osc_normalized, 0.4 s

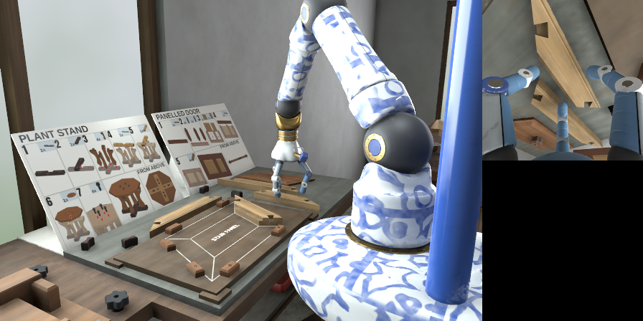R 441 -278 854, 0 0 -100, 86 51 0, 77, tips 0 -47 147, 41 24 147, -40 23 147. Base. Camera -128 702 1209, 59 -78 -23, -80 -60 -1

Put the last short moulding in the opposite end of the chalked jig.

[-0.003, 0.021, -0.083, 0.000, 0.000, 0.000, -0.09, 0.000, 0.000, 0.000, 0.000, 0.000, 0.000, 0.000, 0.000, 0.000, 0.000, 0.000, 0.000]
